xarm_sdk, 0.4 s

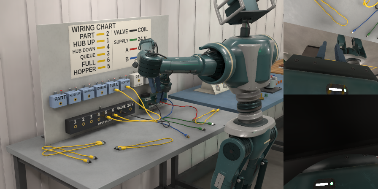R 630 -100 75, 28 0 -96, 0 -100 0, 12. L 297 310 278, -26 0 -96, 0 -100 0, 28. Base. Camera -848 1623 723, 66 -70 -26, -73 -68 -1
right.set_servo_cartesian([629.5, -100.1, 75.0, 179.9, -16.3, 0.0])
right.set_gripper_position(97)
left.set_servo_cartesian([297.2, 309.5, 278.4, 179.8, 15.3, 0.1])
left.set_gripper_position(214)
base.move(0.0, 0.0, 0.0)

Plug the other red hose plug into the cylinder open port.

right.set_servo_cartesian([627.0, -99.8, 76.0, 179.8, -16.0, 0.0])
right.set_gripper_position(182)
left.set_servo_cartesian([296.2, 309.3, 278.6, 179.9, 15.3, 0.1])
